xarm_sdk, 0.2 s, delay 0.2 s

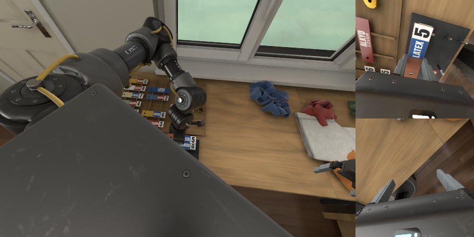R 517 -358 895, 0 0 -100, 0 -100 0, 110. L 309 203 817, 0 0 -100, -84 -55 0, 37. Head 40 60. Camera 102 42 1460, 38 32 -87, 64 -77 0
right.set_servo_cartesian([517.1, -357.7, 894.7, -180.0, 0.1, 0.0])
right.set_gripper_position(850)
left.set_servo_cartesian([308.6, 203.0, 816.8, -179.9, -0.1, -56.8])
left.set_gripper_position(284)
head.move(39.9, 60.1)

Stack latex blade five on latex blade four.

right.set_servo_cartesian([516.9, -357.3, 894.9, -180.0, 0.1, -0.1])
left.set_servo_cartesian([301.7, 192.6, 808.7, -180.0, 0.0, -56.6])
left.set_gripper_position(215)
head.move(39.8, 60.0)
